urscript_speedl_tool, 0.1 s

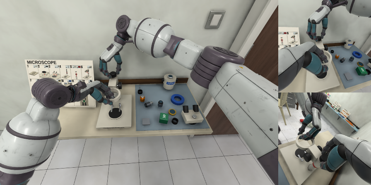R -152 385 581, 0 100 0, -88 0 -48, 30, tips 21 31 153, 34 81 155, 9 82 154. L -145 431 407, 57 82 4, 7 0 -100, 5, tips 21 -47 153, 34 -73 154, 9 -72 154. Base. Head -3 43. Camera 1351, 0 68 73, 100 0 0

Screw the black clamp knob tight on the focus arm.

speedl(in_tool([0.001, -0.006, 0.000, 0.00, 0.00, 0.91]), a=5) # right
rq_move(191) # right
set_thumb([0.000, 0.000, 0.000]) # right
set_index([0.000, 0.000, 0.000]) # right
set_middle([0.000, 0.000, 0.000]) # right
speedl(in_tool([0.000, 0.000, 0.000, 0.00, 0.00, 0.00]), a=5) # left
rq_move(255) # left
set_thumb([0.000, 0.000, 0.000]) # left
set_index([0.000, 0.000, 0.000]) # left
set_middle([0.000, 0.000, 0.000]) # left
set_base([0.000, 0.000, 0.00])
set_head([0.00, 0.00])
